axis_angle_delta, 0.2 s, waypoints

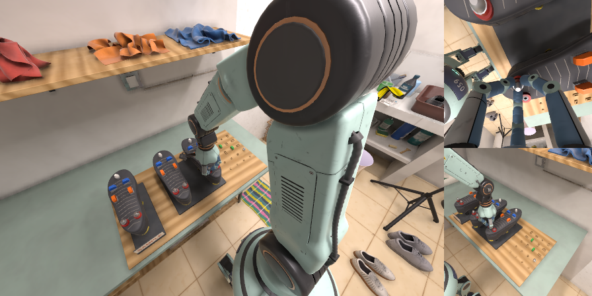R 355 -8 175, -1 0 -100, 62 -78 0, 13, tips 0 -14 146, 14 4 147, -12 7 146. Base. Camera 35 163 714, 53 -40 -75, -60 -80 0

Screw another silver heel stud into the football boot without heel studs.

position: 0.0 -0.1 0.0; rotation: -0.05 -0.04 1.00 0.5; gripper: 0.0; thumb: 0.0 0.3 -0.1; index: -0.4 -0.1 -0.1; middle: 0.3 -0.2 -0.1
base: 0.0 0.0 0.0
